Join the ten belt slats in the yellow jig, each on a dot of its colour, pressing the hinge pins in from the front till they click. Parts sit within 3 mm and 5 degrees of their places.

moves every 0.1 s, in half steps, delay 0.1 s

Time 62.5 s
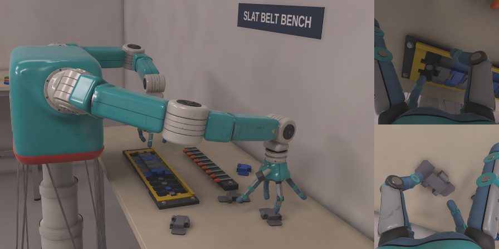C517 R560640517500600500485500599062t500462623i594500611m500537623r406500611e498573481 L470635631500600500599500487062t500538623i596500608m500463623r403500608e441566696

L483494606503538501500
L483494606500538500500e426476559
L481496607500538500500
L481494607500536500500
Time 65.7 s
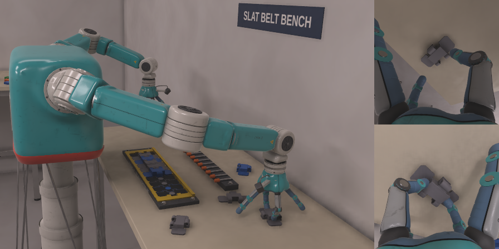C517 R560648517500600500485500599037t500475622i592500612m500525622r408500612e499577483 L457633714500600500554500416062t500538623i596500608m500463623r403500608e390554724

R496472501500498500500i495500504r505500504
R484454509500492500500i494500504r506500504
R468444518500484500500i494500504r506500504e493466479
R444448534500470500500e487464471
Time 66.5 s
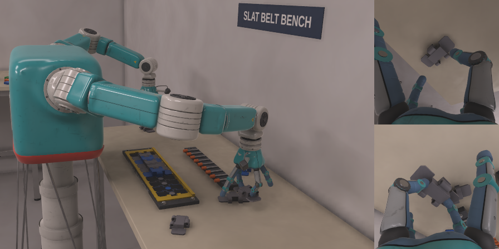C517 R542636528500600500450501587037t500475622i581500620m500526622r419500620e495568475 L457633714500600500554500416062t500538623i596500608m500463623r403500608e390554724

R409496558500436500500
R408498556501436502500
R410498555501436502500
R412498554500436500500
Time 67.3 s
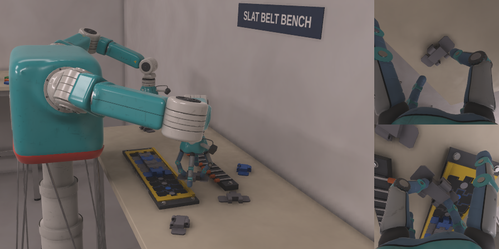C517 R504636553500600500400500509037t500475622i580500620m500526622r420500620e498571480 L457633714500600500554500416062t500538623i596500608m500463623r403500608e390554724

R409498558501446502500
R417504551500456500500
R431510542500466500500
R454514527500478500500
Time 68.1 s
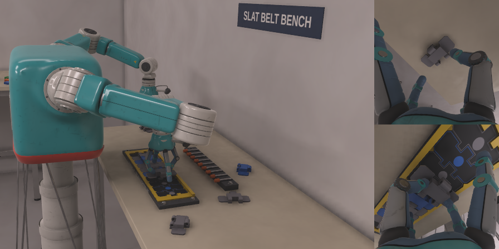C517 R481640567500600500406500465037t500475622i580500620m500526622r420500620e504579500 L457633714500600500554500416062t500538623i596500608m500463623r403500608e390554724

R500496500
hold
hold
hold
R500498500
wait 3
Ri509500494r491500494
Ri511500493r489500493
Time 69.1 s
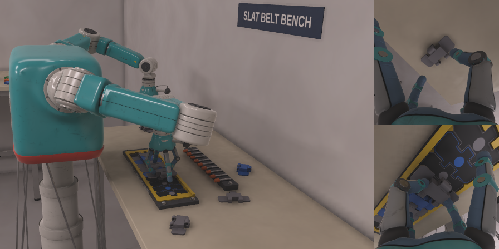C517 R481640567500600500406500465037t500475622i580500620m500526622r420500620e504579499 L457633714500600500554500416062t500538623i596500608m500463623r403500608e390554724

Ri511500492r489500492
Ri508500493r491500493
Ri505500495r495500495
Rr495500495
Rr495500495
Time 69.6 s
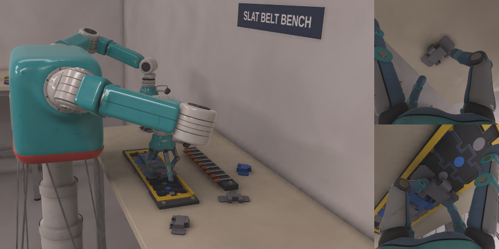C517 R481640567500600500406500465037t500475622i592500613m500526622r407500611e504579499 L457633714500600500554500416062t500538623i596500608m500463623r403500608e390554724

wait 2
R498506501
R497514503500498500500
R497516505
R498512507
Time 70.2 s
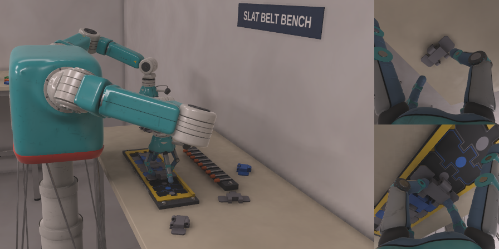C517 R481642568500600500407500464037t500475622i592500612m500526622r406500611e504580500 L457633714500600500554500416062t500538623i596500608m500463623r403500608e390554724

R497506505
R499500504
hold
R501498502
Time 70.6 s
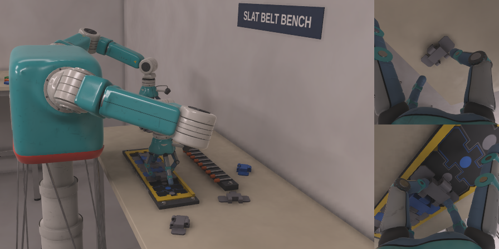C517 R481644569500600500407500464037t500475622i592500612m500526622r406500611e504582501 L457633714500600500554500416062t500538623i596500608m500463623r403500608e390554724

R501498504
hold
R498498507
R495500512
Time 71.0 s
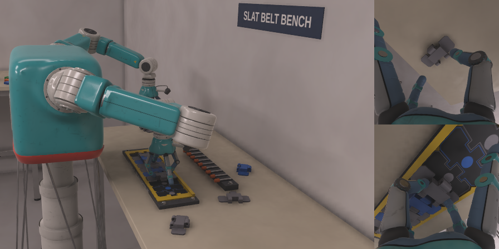C517 R481644570500600500407500464037t500475622i592500612m500526622r406500611e504582502 L457633714500600500554500416062t500538623i596500608m500463623r403500608e390554724

R495502510
R495502506
R497502505
R495500506
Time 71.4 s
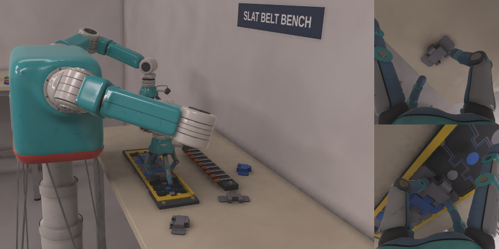C517 R481645572500600500406500465037t500475622i592500612m500526622r406500611e504583504 L457633714500600500554500416062t500538623i596500608m500463623r403500608e390554724

R497500503
R498502501
R499502498
R501500497
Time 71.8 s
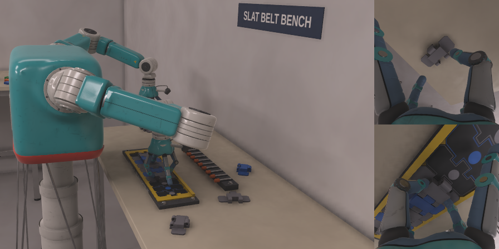C517 R480645572500600500406500465037t500475622i592500612m500526622r406500611e504584505 L457633714500600500554500416062t500538623i596500608m500463623r403500608e390554724

hold
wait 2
Rt500514494i503500498m500479491r497500498
R500496500t500501500i501500500m500499500r499500500
Rt500499500m500501500
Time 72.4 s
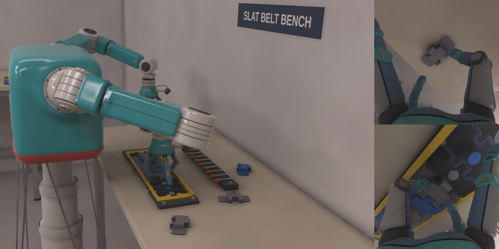C517 R481645572500600500407500464038t500475622i592500612m500526622r406500610e504584504 L457633714500600500554500416062t500538623i596500608m500463623r403500608e390554724

R499496498t500497500i499500501m500502500r501500501
Rt500496500m500502500
R498494501t500492500i502500499m500507500r499500499
R498494501t500492500i503500497m500509500
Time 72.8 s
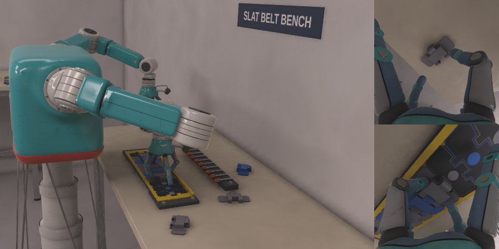C517 R481645572500600500407500464044t500472622i592500613m500529623r406500611e504583504 L457633714500600500554500416062t500538623i596500608m500463623r403500608e390554724

R498492501i504500497m500507500r498500498
R497492499t500497500
R499490498t500498501r497500497
R499480498i503500497
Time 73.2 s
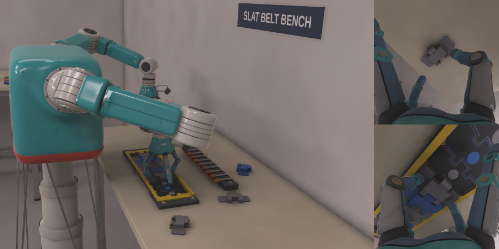C517 R481644572500600500407500464060t500464622i593500612m500537623r406500611e504583504 L457633714500600500554500416062t500538623i596500608m500463623r403500608e390554724

R505472496i503500497
R524466488500502500500i503500497
R547464475500506500500i502500498
R570472464500510500500
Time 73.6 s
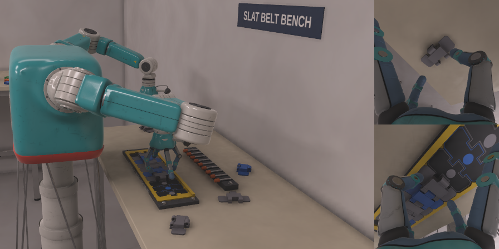C517 R483639571500600500406500465062t500462623i593500611m500537623r407500611e505579502 L457633715500600500554500416062t500538623i596500608m500463623r403500608e390554724

R589484456500512500500
R600494450500514500500i502500498
R601498448500516500500
R599498448500516500500i502500498
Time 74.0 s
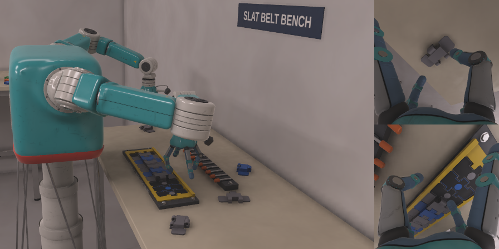C517 R501636562500600500404500473062t500462623i592500612m500537623r407500611e502573490 L457633714500600500554500416062t500538623i596500608m500463623r403500608e390554724

R600498450500516500500i504500496e489482470
R602498450499516498500
R598502451499514498500
R583516457501512497500
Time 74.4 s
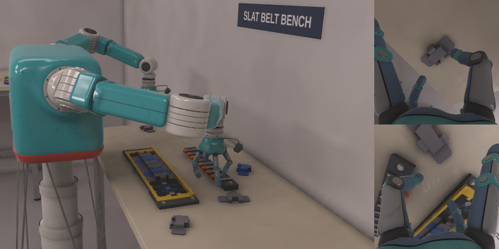C517 R523636550499600500401499485062t500462623i592500612m500537623r407500611e500570483 L457633714500600500554500416062t500538623i596500608m500463623r403500608e390554724

R565526467501510497500
R538528480
R514524491500502500500
R503514497
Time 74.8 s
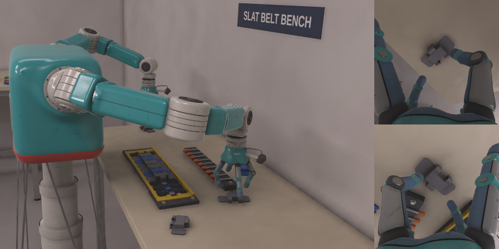C517 R537641543500600500400500492062t500462623i592500612m500537623r407500611e499572483 L457633714500600500554500416062t500538623i596500608m500463623r403500608e390554724

hold
hold
hold
hold
R497512499t500505500m500496500
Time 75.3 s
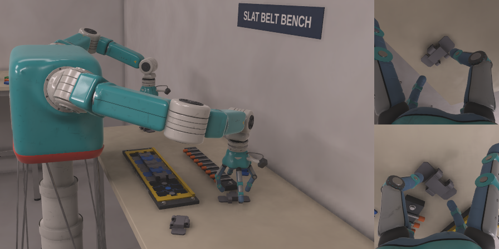C517 R538643543500600500400500492062t500462623i592500612m500537623r407500611e500573484 L457633714500600500554500416062t500538623i596500608m500463623r403500608e390554724

R496526499500502500500m500495500
R496526499t500506500
R498514501t500506500m500495500
R498506501t500506500m500496500
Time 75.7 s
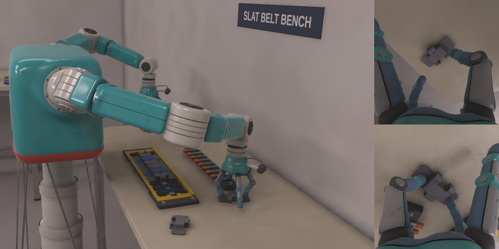C517 R537648543500600500400500493052t500468623i592500612m500533623r407500611e499575484 L457633714500600500554500416062t500538623i596500608m500463623r403500608e390554724

Rt500506500m500496500
Rt500506500m500496500
Rt500506500m500496500
Rt500505498m500493498
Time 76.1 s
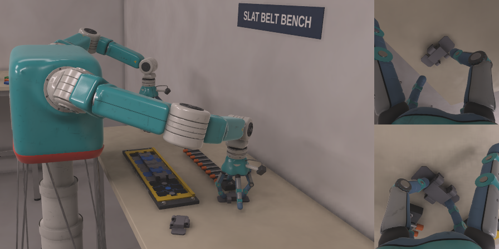C517 R537648543500600500400500493042t500475624i592500612m500530623r407500611e499576484 L457633714500600500554500416062t500538623i596500608m500463623r403500608e390554724

Rt500515493i502500498m500477491r499500499
Rt500524486i499500501m500464480r502500502
R497494499i497500503r505500504
R497484499t500518491i496500503m500472486r506500505
R497472499500502500500i496500503r506500504
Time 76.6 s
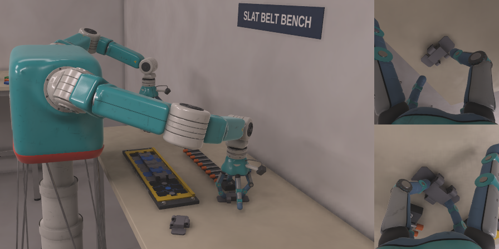C517 R537648543500600500400500493038t500477622i590500614m500528623r408500612e499576484 L457633714500600500554500416062t500538623i596500608m500463623r403500608e390554724

R489460504500516500500t500515493i496500503m500475489r505500503
R477452507500530500500t500510495m500481492r503500502
R465456509500546500500
R455466512500560500500
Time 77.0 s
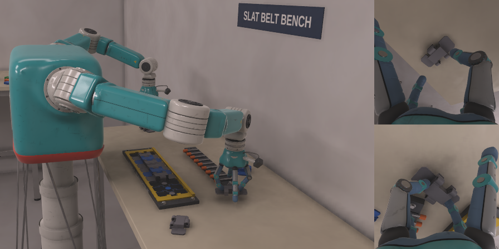C517 R535641544500600500400500504038t500476623i586500617m500528623r418500619e499572482 L457633714500600500554500416062t500538623i596500608m500463623r403500608e390554724

R454478512500566500500t500515494m500479491e498486492
R455486512500566500500t500518492m500475489
R455490512501568502500t500521490m500472486
R457492511501568502500t500523488m500468483
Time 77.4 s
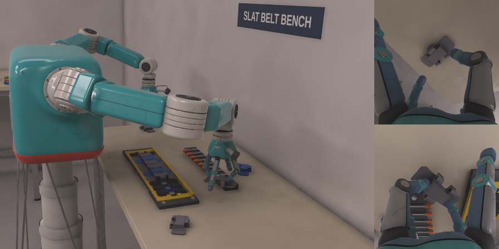C517 R526636546501600500412500548038t500476623i585500618m500527622r418500619e498570480 L457633714500600500554500416062t500538623i596500608m500463623r403500608e390554724

R459496509500568500500t500525486m500465479
R459498511500568500500t500526485m500464478
R459498511501566502500
R461496510501566502500
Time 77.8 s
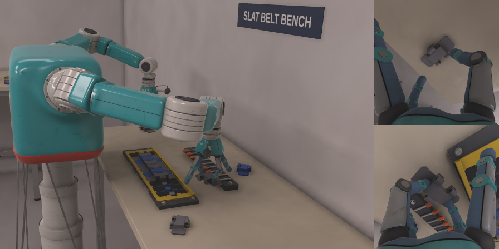C517 R517636549501600500446500584037t500477622i585500618m500528622r418500619e498571480 L457633714500600500554500416062t500538623i596500608m500463623r403500608e390554724

R461496510501568502500
R461498510500568500500
R459498511500566500500
R459498511501566502500
